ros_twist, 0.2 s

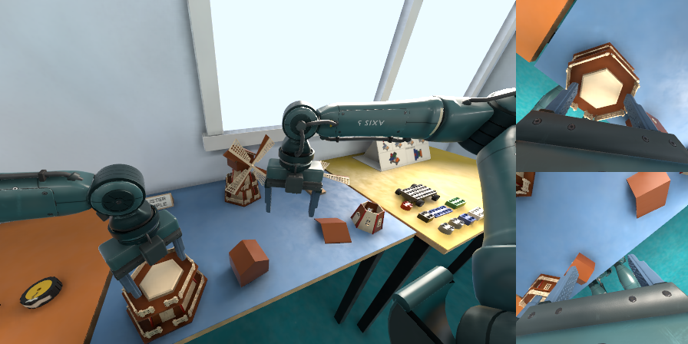R 375 -225 167, -1 0 -100, -52 -85 1, 90. L 384 75 92, 0 0 -100, 51 -86 0, 84. Base. Camera 113 -34 450, 80 -33 -50, -38 -92 0

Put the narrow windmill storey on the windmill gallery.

right_twist: {linear: {x: -0.005, y: -0.163, z: -0.031}, angular: {x: 0.00, y: 0.00, z: -0.49}}
right_gripper: {position: 0.088}
left_twist: {linear: {x: 0.002, y: 0.109, z: 0.121}, angular: {x: 0.00, y: 0.00, z: -0.22}}
left_gripper: {position: 0.084}
cmd_vel: {linear: {x: 0.000, y: 0.000}, angular: {z: 0.00}}
